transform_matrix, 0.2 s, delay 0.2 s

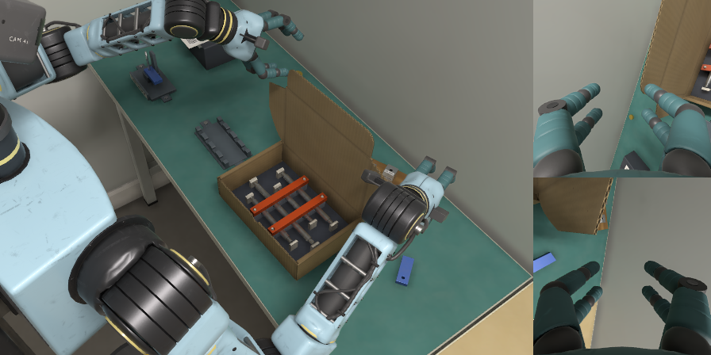R 566 -339 1017, 79 5 -61, 61 4 79, 54, tips 19 -35 131, 19 35 131, -19 35 131, -19 -35 131. L 593 19 1119, 72 -36 -60, -66 -8 -75, 53, tips 18 35 131, 19 -35 131, -19 -35 131, -19 35 131. Base. Camera -49 -508 1777, 47 42 -78, 66 -75 -1
right matrix: -0.062 0.609 0.790 0.566 0.998 0.039 0.048 -0.339 -0.001 0.792 -0.611 1.017; gripper: 0.054; thumb: 0.019 -0.035 0.131; index: 0.019 0.035 0.131; middle: -0.019 0.035 0.131; ring: -0.019 -0.035 0.131
left matrix: -0.216 -0.661 0.719 0.593 -0.930 -0.084 -0.357 0.019 0.296 -0.746 -0.597 1.119; gripper: 0.053; thumb: 0.018 0.035 0.131; index: 0.019 -0.035 0.131; middle: -0.019 -0.035 0.131; ring: -0.019 0.035 0.131
base: 0.000 0.000 0.000

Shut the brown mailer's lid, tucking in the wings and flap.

right matrix: -0.062 0.609 0.790 0.567 0.998 0.040 0.048 -0.338 -0.002 0.792 -0.611 1.017
left matrix: -0.471 -0.527 0.707 0.628 -0.882 0.266 -0.389 -0.014 0.018 -0.807 -0.590 1.146; thumb: 0.019 0.035 0.131
